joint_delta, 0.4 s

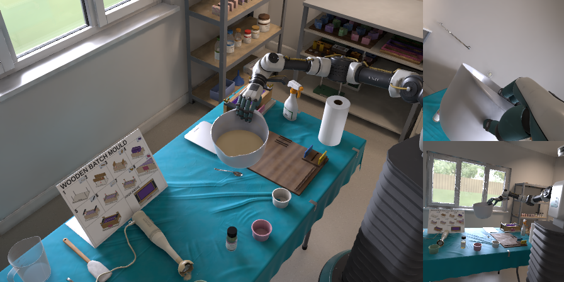R joints 18 74 74 127 -63 -62, 492 -517 392, 41 33 -85, 67 53 53, 4, tips 16 36 125, 20 60 124, 4 51 126, -12 59 121, -26 81 108. Torso joints 443. Base. Camera 1238 540 1434, -36 -65 -67, -88 48 0

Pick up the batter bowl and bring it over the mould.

R495504491533507476496t505542477i500488496m501496498r500497499l499499500 B411467547
